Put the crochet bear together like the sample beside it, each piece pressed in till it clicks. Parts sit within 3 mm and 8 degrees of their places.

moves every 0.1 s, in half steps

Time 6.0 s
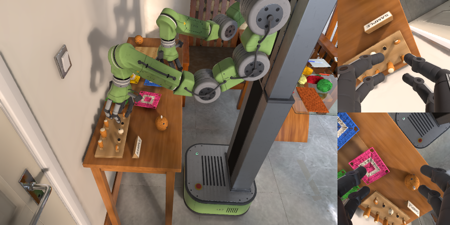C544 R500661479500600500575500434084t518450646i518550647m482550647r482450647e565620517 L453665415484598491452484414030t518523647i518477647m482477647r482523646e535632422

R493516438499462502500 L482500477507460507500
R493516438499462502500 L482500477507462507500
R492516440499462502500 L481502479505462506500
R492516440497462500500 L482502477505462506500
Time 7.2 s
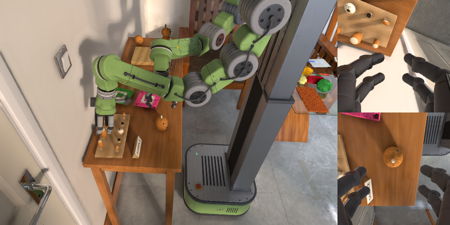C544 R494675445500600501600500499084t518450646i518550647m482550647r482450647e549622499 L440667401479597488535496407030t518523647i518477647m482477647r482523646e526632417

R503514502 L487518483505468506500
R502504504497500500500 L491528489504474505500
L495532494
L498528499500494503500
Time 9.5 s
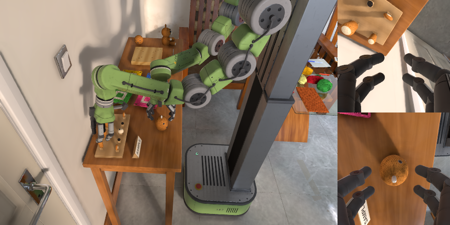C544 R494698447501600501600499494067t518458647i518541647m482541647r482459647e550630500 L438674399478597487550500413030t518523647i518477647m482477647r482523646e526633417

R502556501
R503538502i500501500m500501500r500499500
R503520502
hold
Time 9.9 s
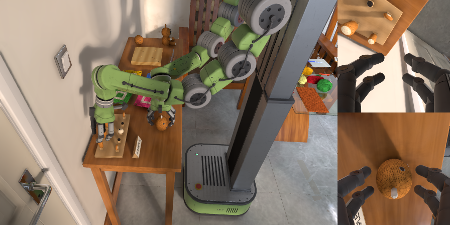C544 R494705447501600500600499494069t518458647i518542647m482542647r482458647e549632500 L438674398478597487550500413030t518523647i518477647m482477647r482523646e526633417

hold
R502498501
hold
Rt500505500i500495500m500495500r500505500
Rt500511500i500489500m500489500r500511500
Rt500512500i500488500m500488500r500512500
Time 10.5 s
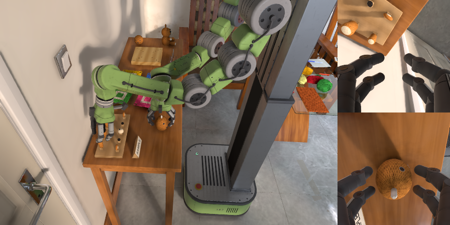C544 R494705447500600500600500494060t518462647i518538647m482538647r482462647e549632500 L438674399478597487550500413030t518523647i518477647m482477647r482523646e526633417

Rt500512500i500488500m500488500r500512500
Rt500505499i500493499m500493499r500507499
Rt500522493i500468489m500470489r500530489
Rt500539481i500447469m500449470r500551470
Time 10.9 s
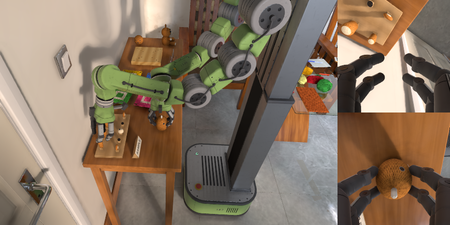C544 R494705447500600500600500494044t519470646i518530647m482528646r482472646e549632500 L438674399478597487550500413030t518523647i518477647m482477647r482523646e526633417

Rt500547472i500439454m500442457r500558457
R502496501i500440455
R502488501t498544474i500440456
R502474501t497542476
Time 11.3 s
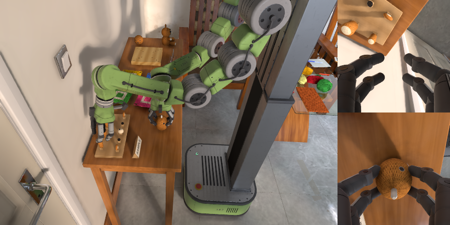C544 R494704447500600500600500494039t521474644i518529645m482527646r482473646e550632500 L438674399478597487550500413030t518523647i518477647m482477647r482523646e526633417

R502456501m500442457e502482501 Le497502500
R501438508503496502500
R502422521508492503500
R503424537514484505500
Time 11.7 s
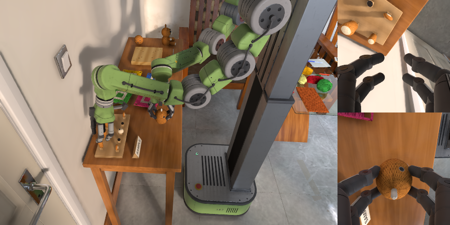C544 R494692449499600502600501497039t520474644i518529645m482527646r482473646e551628501 L438674398478597487549500413030t518523647i518477647m482477647r482523646e526634417

R504438552521478508500
R506456561527474510500
R506468563529472511500
R507474566529472511500
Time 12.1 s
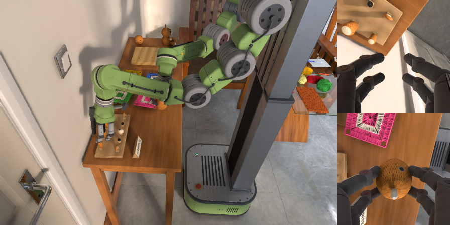C544 R494682461490598518599507515039t520474644i518529645m482527646r482473646e555625504 L438674399478597487549500413030t518523647i518477647m482477647r482523646e526634417

R505476568527472510500
R507476566527472510500
R505476565529472511500
R503478564529472511500
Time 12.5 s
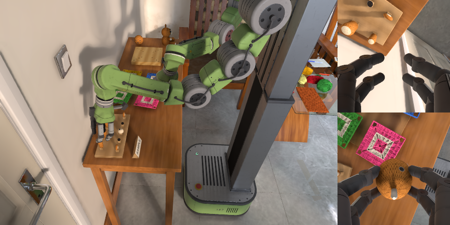C544 R495677474478592533593509535039t520474644i518529645m482527646r482473646e562623510 L438674399478597487550500413030t518523647i518477647m482477647r482523646e526634417

R501480560529474511500
R499482553528474513500
R495482548528472513500i501440456m501442456r501557457
R492484541527472510500
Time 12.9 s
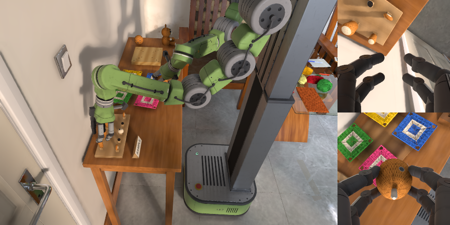C544 R494673486463582544583508554039t520474644i518529645m482527646r482473646e568622516 L438674399478597487550500413030t518523647i518477647m482477647r482523646e526634417

R489486536527474510500
R485488528526474511500
R482490524528472513500
R479490519528472513500
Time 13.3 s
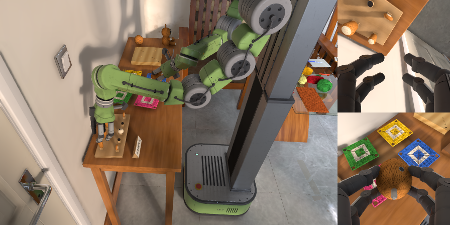C544 R490670493449569550571501571039t520474644i518529645m482527646r482473646e571622520 L438674399478597487550500413030t518523647i518477647m482477647r482523646e526634417

R475490514526474511500
R474492509526474511500
R472496505526472511500
R468496499526472511500
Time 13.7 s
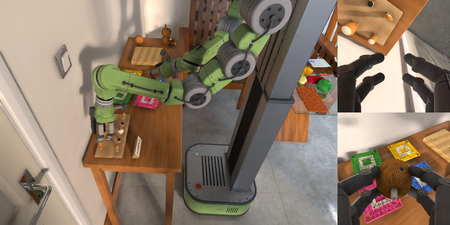C544 R484669495434555551556491582039t520474644i518529645m482527646r482473646e573624522 L438674399478597487550500413030t518523647i518477647m482477647r482523646e526634417

R465496497526472511500i501440456m501442455r501557456
R465496494526472511500i501440456m501442455r501557456 L500500503
R465498494526472511500i501440456m501442455r501557456 L493504507
R463496493526474511500i501440456m501442455r501557456 L480510518
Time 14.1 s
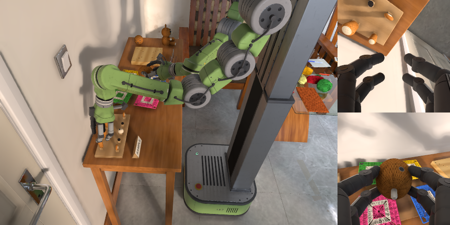C544 R475668493420540545540478589039t520474644i518529645m482527646r482473646e573626523 L437675399478597487550500413030t518523647i518477647m482477647r482523646e525634417

R462498495526474511500i501440456m501442455r501557456 L465520529
R464498496525474510500i501440456m501442455r501557456 L454528536
R468498497520476510500t498542477i501440456m501442455r501557456 L453534535
R477498498517480507500i501440456m501442455r501557456 L462534529
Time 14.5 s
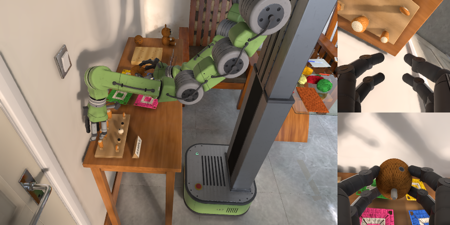C544 R467667492411527536526465590039t520474644i518529645m482527646r482473646e574628523 L428680405478597487550499413030t518523647i518477647m482477647r482523646e518630419

R486496499513486507500i502440456m501442455r502557456 L481528516
R493496500506492505500i502440456m502442455r502557456 L498518506
Ri502440456m502442455r502557456e498496499 L504508501
R503498500i502440456m502442455r502557456
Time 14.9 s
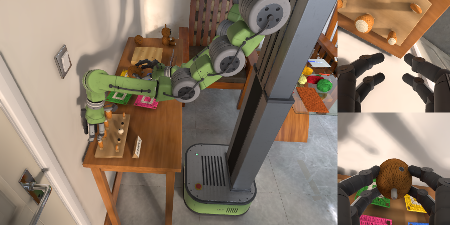C544 R464667491408522531521460589039t520474644i518529645m482527646r482473646e574628523 L426685408478597487549500413030t518523647i518477647m482477647r482523646e517629420

Ri502440456m502442455r502557456
Ri502440456m502442455r502557456
Ri502440456m502442455r502557456
Ri502440456m502442455r502557456 L502498501
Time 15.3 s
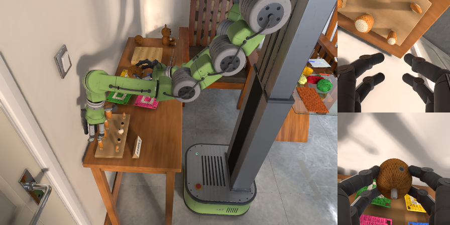C544 R464667491408522531521460589039t520474644i518529645m482527646r482473646e574628523 L426685407478597487550500413030t518523647i518477647m482477647r482523646e517629420

Ri502440456m502442455r502557456 L502506504
Ri502440456m502442455r502557456 L504516505
Ri502440456m502442455r502557456 L503530507
Ri502440456m502442455r502557456 L503544510500502500500
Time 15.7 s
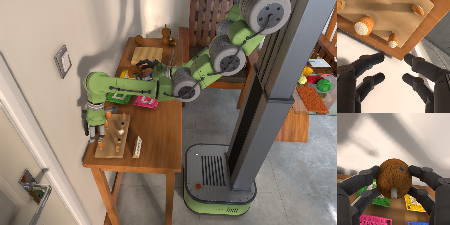C544 R465667491408522531521460589039t520474644i518529645m482527646r482473646e574628523 L426689408478597487550500413030t518523647i518477647m482477647r482523646e517629420

Ri502440456m502442455r502557456 L503548507
Ri502440456m502442455r502557456 L502542504
Rt498541477i502440456m502442455r502557456 L502530501
Ri502440456m502442455r502557456 L504518501
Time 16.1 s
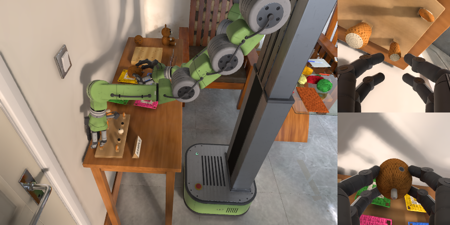C544 R464667491408522531521460589039t520474644i518529645m482527646r482473646e574628523 L426698409478597487549499413030t518523647i518477647m482477647r482523646e517630420

Ri502440456m502442455r502557456 L503506500
Ri502440456m502442455r502557456
Ri502440456m502442455r502557456
Ri502440456m502442455r502557456
Rt498541478i502440456m502442455r502557456 Lt500497500i500502500m500502500r500498500
Ri502440456m502442455r502557456 Lt500492500i500508500m500508500r500492500
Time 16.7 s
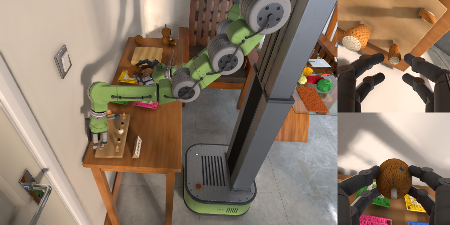C544 R464667491408522531521460589039t520474644i518529645m482527646r482473646e574628523 L426699409478597487549500413029t518522647i518478647m482478647r482523646e517630420

Ri502440456m502442455r502557456 Lt500488500i500512500m500512500r500488500
Ri502440456m502442455r502557456 Lt500495498i500507498m500507498r500494498
Ri503440456m502442455r503557456 Lt500481491i500527487m500526487r500474487
Ri503440456m503442455r503557456 Lt500466477i500547464m500543467r500457467
